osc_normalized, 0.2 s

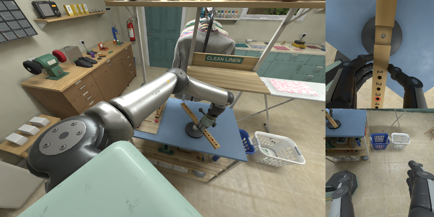R 308 -574 1181, 63 27 -73, 49 -86 11, 126, tips 0 -75 145, 23 74 147, 0 74 147, -23 74 147. L 628 131 960, 1 9 -100, 91 -41 -3, 28, tips 0 25 144, 23 -21 146, 0 -21 146, -23 -21 146. Base. Head 42 46. Camera 114 51 1614, 52 47 -72, 67 -74 0

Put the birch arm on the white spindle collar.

[0.000, 0.000, 0.000, 0.000, 0.000, 0.000, -1.00, 0.000, 0.000, 0.000, 0.000, 0.000, 0.000, 0.000, 0.000, 0.000, 0.000, 0.000, 0.000, -0.002, 0.002, 0.000, 0.000, 0.000, 0.000, 0.80, 0.000, 0.001, 0.008, 0.000, 0.008, -0.003, 0.000, 0.007, -0.006, 0.000, 0.000, 0.000, 0.000, 0.000, 0.000, 0.000, 0.000]
